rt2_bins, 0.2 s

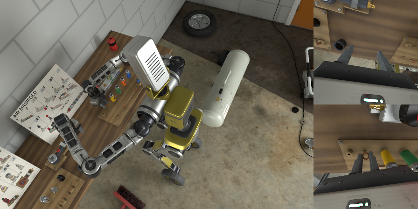R 428 95 856, -21 -5 -98, 25 -97 0, 19. L 399 375 957, 0 0 -100, 0 -100 0, 70. Base. Camera -395 591 2234, 32 -40 -86, -88 -46 -12

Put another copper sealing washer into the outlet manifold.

0 140 105 137 130 116 125 232 128 128 128 128 128 128 94 128 128 128
